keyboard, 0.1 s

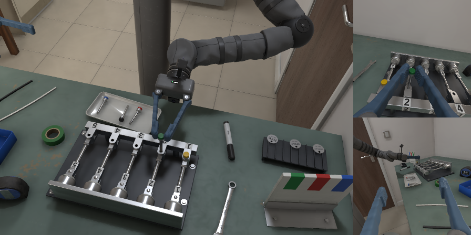R -478 579 774, 87 8 -48, -48 2 -87, 124. L -13 604 448, -23 25 -94, -97 0 24, 14. Camera 738, 3 77 64, 100 -4 0

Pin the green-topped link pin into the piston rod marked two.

L> f1 x14
